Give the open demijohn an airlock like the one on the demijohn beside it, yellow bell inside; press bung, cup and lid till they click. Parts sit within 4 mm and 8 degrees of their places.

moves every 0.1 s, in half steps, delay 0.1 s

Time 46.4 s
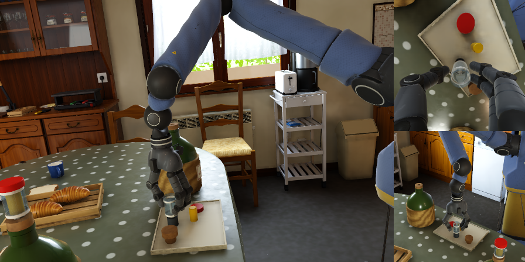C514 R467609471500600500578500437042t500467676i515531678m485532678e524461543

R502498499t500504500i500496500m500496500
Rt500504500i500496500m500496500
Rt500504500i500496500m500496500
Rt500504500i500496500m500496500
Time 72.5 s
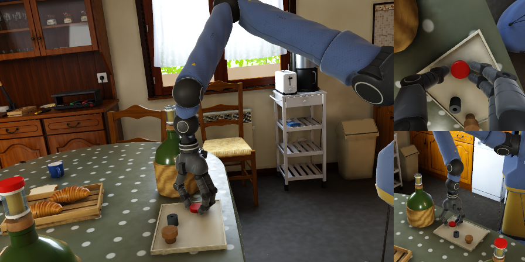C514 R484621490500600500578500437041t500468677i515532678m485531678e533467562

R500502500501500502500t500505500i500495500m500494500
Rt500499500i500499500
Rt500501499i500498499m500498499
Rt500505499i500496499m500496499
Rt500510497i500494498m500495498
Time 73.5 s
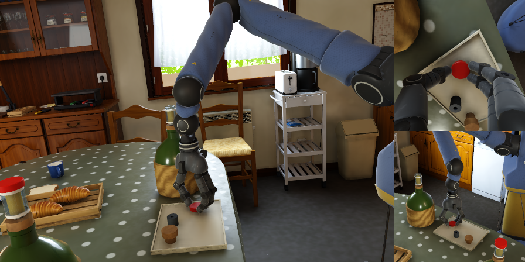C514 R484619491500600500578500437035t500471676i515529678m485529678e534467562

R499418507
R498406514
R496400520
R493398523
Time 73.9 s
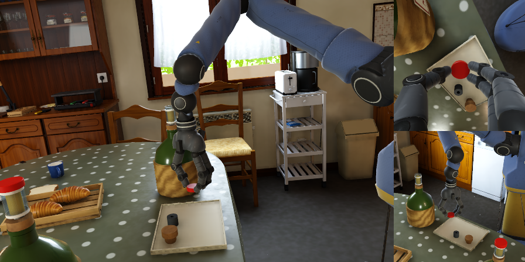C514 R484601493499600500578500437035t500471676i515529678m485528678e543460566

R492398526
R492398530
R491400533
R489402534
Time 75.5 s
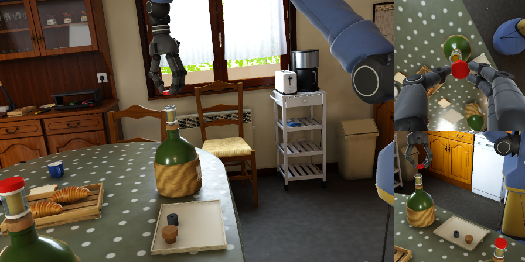C514 R469533536500600499578500437035t500471676i515528678m485528678e578434566

R502514508e493502499
R503510501
hold
R504498498
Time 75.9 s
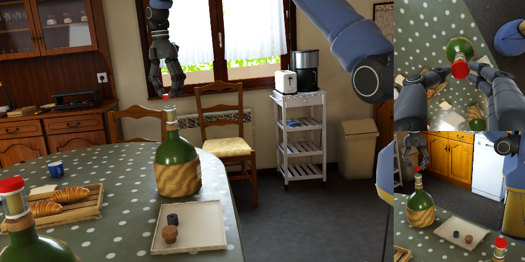C514 R469536539500600500578500437035t500471676i515528678m485528678e578432565

hold
hold
hold
R504510498i500493498m500495499
R504524498500502500500t500507498
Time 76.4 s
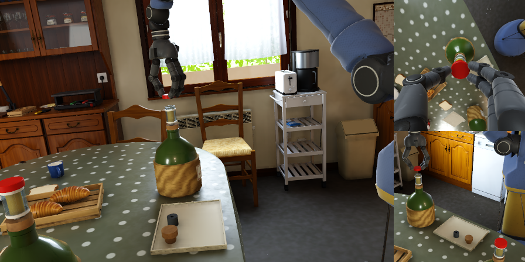C514 R469536539500600500578501437035t500471676i515528678m485528678e578432565

R502528499i500494498m500496499
R502522499500500500500
R504516498t500506499m500496500
R504512498m500497500
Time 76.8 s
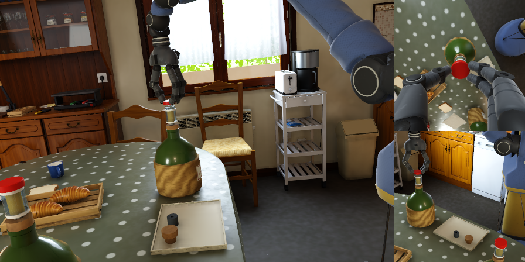C514 R469542539500600500578500437035t500471676i515529678m485529678e577435567

R504510498500500500500i500495499
R504510498
R504510498
R502508499
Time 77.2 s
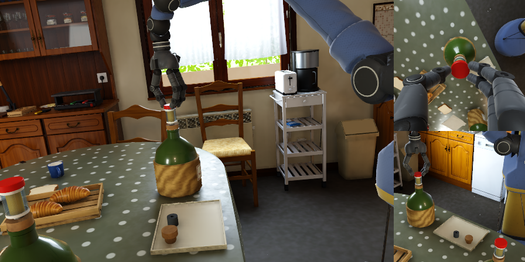C514 R469545539500600500578500437036t500471677i515529678m485529678e576436568

R502508499
hold
hold
R504504498
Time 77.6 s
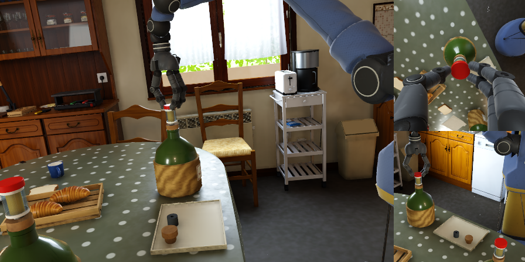C514 R469546539500600500577500437035t500471676i515529678m485529678e575437568

R504504498t500509497i500492498m500494498
R504508498t500521492i500483494m500484495
R504512498t500534485i500472490m500474491
R504516498t500538481i500469488m500471489
R504520498
R504524498t500537482i500470489m500471489
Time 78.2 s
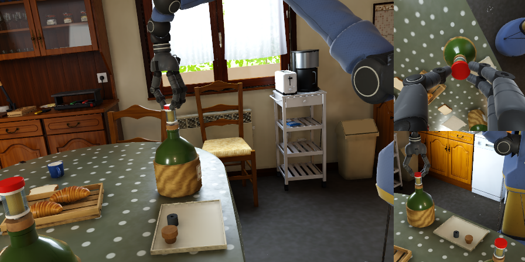C514 R469546539500600500577500437033t500473675i515528677m485527677e575437569

R504526498
R504528498
R504528498
R502498499500500500500
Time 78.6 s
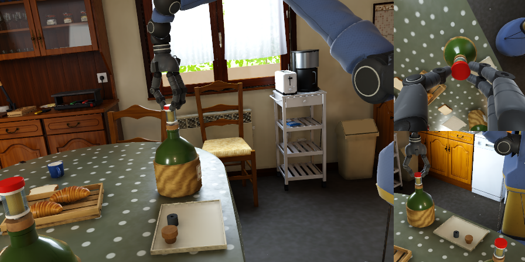C514 R468547539499600500577501437032t500473675i515528677m485527677e575438569

hold
hold
hold
R504496498
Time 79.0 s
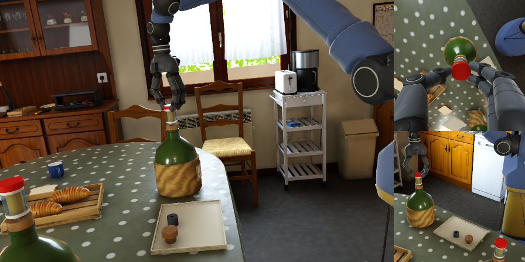C514 R468547539500600500577500437032t500473675i515529677m485527677e575438569

hold
R504496498500500500500t500531487i500473491m500475491
R505498497t500514496i500488497m500489497
Rt500499500i500501500m500501500
Rt500499500i500502500m500502500
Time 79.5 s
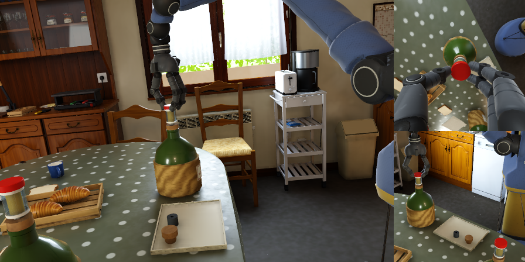C514 R468547539500600500577500437033t500472675i515529678m485527677e575438569

Rt500498499i500503500m500503500
Rt500498499i500504500m500504500
Rt500493500i500507500m500508500
R504484498t500492501i500505500
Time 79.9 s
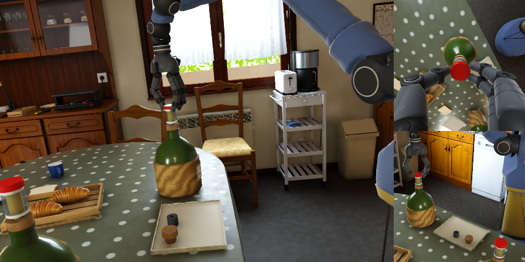C514 R469547539500600500577500437040t500469675i515532678m485531678e575438569

R505466497
R514446493t500497501
R524432486
R539440479
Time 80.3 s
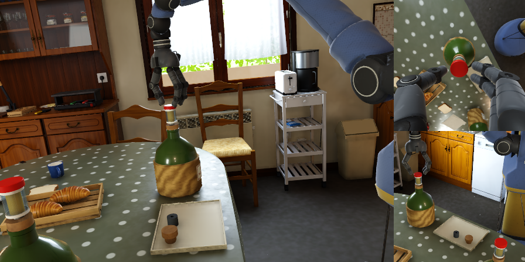C514 R470541539500600500577500437053t500461676i515537678m485537678e578435567

R546462476
R539482479
R528492484
R515498490
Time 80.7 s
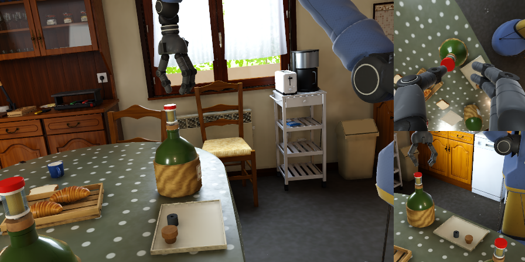C514 R478532534499600500577501437054t500461676i515537678m485537678e585431567

hold
hold
R504496498
hold
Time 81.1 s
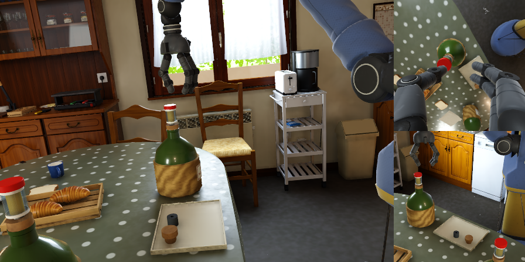C514 R479532533500600500577500437054t500461676i515537678m485537678e586431567

hold
hold
hold
hold
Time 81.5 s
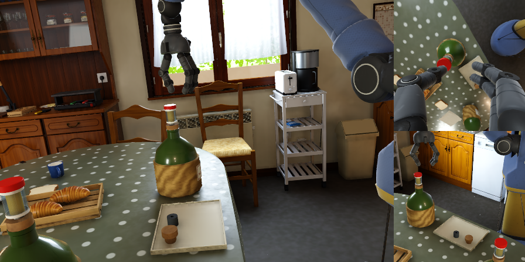C514 R480532533500600500577500437054t500461676i515537678m485537678e586431567

hold
hold
hold
hold
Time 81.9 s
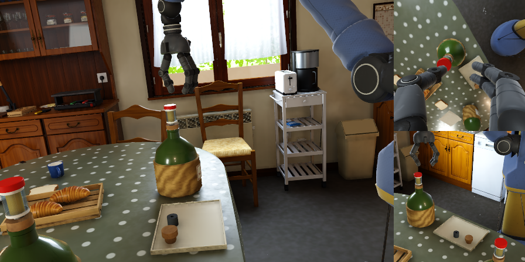C514 R480532533500600500577500437054t500461676i515537678m485537678e586431567

done
